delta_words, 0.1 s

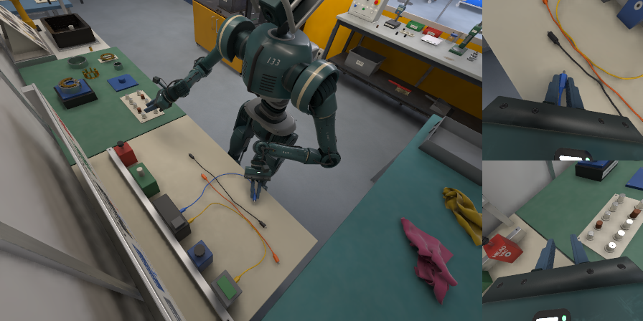R -380 712 841, -82 57 -3, -3 1 100, 30. L 146 822 451, -4 70 -71, -100 1 6, 15. Base. Camera 855, 8 79 61, 99 -10 0

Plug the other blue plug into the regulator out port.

R right 0 L left 20 up 23 near 30 cw 8 close 14 B500500500
